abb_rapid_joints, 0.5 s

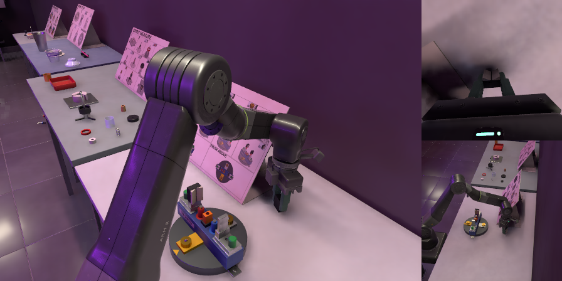R joints -18 46 69 0 65 40, 635 122 25, 0 0 -100, -37 -93 0, 32. Torso joints 385. Base. Camera 83 -276 613, 53 68 -51, 79 -61 0
MoveAbsJ [-18.4,46.5,68.7,-0.2,64.6,40.4], vmax, fine, tool0;
g_MoveTo 31.6;
Set_torso [384.9];
Set_base [0.0,0.0,0.0];

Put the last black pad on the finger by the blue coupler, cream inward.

MoveAbsJ [-18.3,45.4,68.2,0.0,66.4,38.5], vmax, fine, tool0;
g_MoveTo 21.5;
Set_base [0.0,-0.1,0.0];
